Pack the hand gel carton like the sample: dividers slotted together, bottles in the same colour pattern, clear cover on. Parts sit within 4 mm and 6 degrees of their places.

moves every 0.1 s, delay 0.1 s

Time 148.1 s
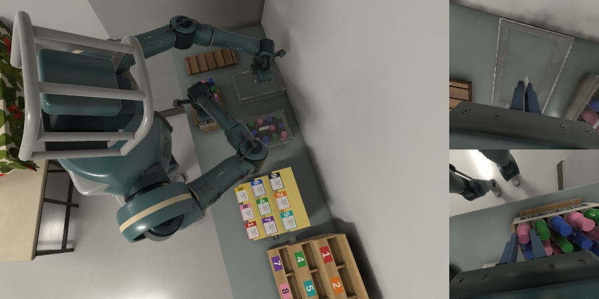C573 R472774367500600500474500597025e513702306 L531778410500600500525500403005e459701411

R503463498 L500461500
R511463489 L500450500
R522471478 L499445500
R534482467 L496447499500503500500
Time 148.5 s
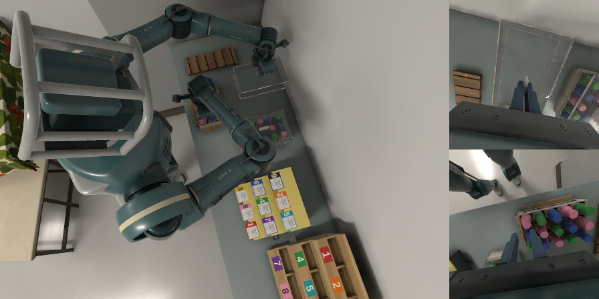C573 R477759362500600501474500597025e520693301 L531758410500600500525500403005e457691417

R542492460 L490455496500508500500
R545498457e525490447 L478470491500518500500
R546501456e521488445 L466481486500527500500
R542503459 L457492483500533501500
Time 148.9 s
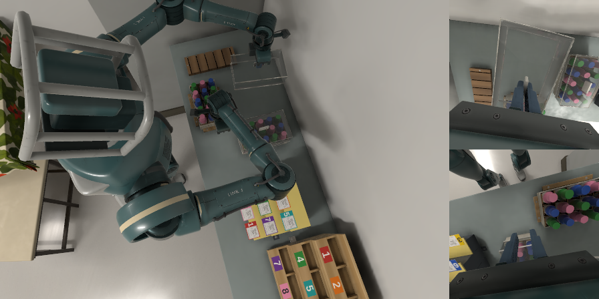C573 R495757345500600501474499597025e530688279 L522743406501600500502500400005e450685425

R535505465 L454497482500536501500
R525506476 L453501481500538501500
R515506485 L452501481500539500500
R506504494 L452501481500539500500
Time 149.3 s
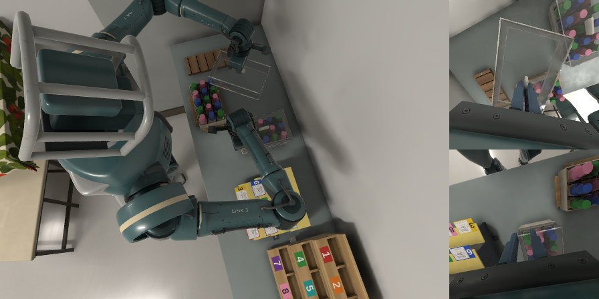C573 R506759334500600500474500597025e533688265 L503742398501600500451501413005e437684433

L451502480500539501500
L452503480500538501500
L454506481500537501500e475497508
L460513483500532501500
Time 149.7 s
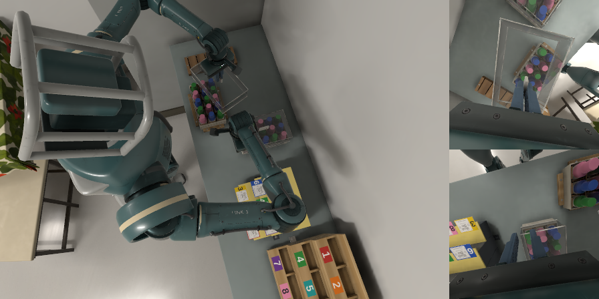C573 R507759333500600500474500597025e533688264 L486743391501600500416501445005e428684436

L469522487500525501500
L482534492500515501500
L493540497500506500500
L499536499
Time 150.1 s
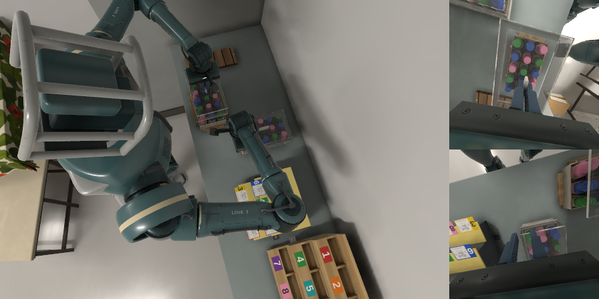C573 R507759333500600500474500597025e533688265 L475753386500600500404500473005e421686437

L500527500
L500516500
L500508500
hold
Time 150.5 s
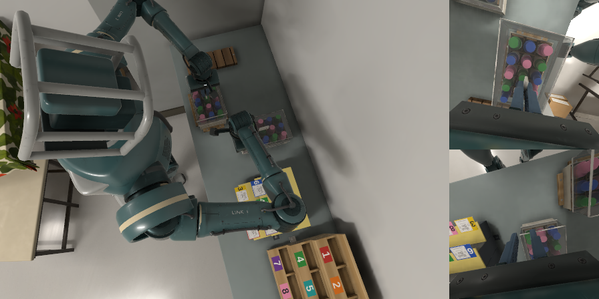C573 R507759333500600500474500597025e533688265 L474764386500600500404500474005e421692436

hold
L500500500
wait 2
L501503500500501500500
L502507500
L502512500
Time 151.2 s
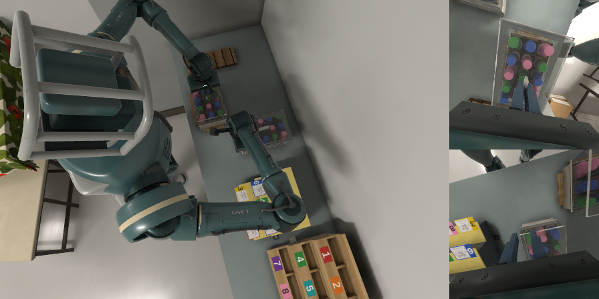C573 R507759333500600500474500597025e533688265 L475765386500600500403500474005e422693436

L501515500
L500514500
L500510500499500500513
L501505500
